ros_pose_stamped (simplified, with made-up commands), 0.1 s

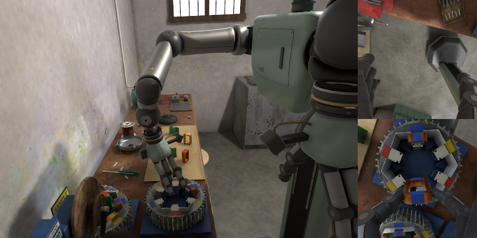R 492 5 163, -15 -3 -99, -36 93 3, 40, tips 0 -29 145, 23 98 133, 0 28 146, -23 96 135. L 303 451 399, 0 0 -100, 0 -100 0, 126, tips 0 76 145, 23 -74 147, 0 -74 147, -23 -74 147. Base. Camera 529 684 649, -13 -92 -38, -99 16 -4
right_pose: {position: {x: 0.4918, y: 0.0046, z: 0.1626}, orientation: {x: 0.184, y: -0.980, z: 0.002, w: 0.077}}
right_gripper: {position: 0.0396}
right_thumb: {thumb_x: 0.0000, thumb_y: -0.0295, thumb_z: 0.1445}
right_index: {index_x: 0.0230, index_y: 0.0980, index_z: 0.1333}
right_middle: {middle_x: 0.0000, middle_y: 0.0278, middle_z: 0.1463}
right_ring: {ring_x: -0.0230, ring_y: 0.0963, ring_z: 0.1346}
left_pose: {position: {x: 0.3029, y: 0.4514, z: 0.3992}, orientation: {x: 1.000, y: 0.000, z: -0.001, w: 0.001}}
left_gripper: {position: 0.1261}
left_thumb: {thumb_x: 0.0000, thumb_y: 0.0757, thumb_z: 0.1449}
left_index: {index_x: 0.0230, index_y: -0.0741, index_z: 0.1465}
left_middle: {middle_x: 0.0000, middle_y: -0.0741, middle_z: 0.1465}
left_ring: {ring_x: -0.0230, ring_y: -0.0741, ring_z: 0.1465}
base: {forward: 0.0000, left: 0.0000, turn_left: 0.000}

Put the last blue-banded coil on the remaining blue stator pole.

right_pose: {position: {x: 0.4964, y: 0.0150, z: 0.1508}, orientation: {x: 0.177, y: -0.981, z: 0.001, w: 0.077}}
right_gripper: {position: 0.0251}
right_thumb: {thumb_x: 0.0000, thumb_y: -0.0130, thumb_z: 0.1397}
right_index: {index_x: 0.0230, index_y: 0.0984, index_z: 0.1323}
right_middle: {middle_x: 0.0000, middle_y: 0.0035, middle_z: 0.1380}
right_ring: {ring_x: -0.0230, ring_y: 0.1007, ring_z: 0.1304}
left_pose: {position: {x: 0.3027, y: 0.4512, z: 0.3994}, orientation: {x: 1.000, y: 0.000, z: -0.001, w: 0.000}}
base: {forward: -0.0001, left: -0.0001, turn_left: 0.000}
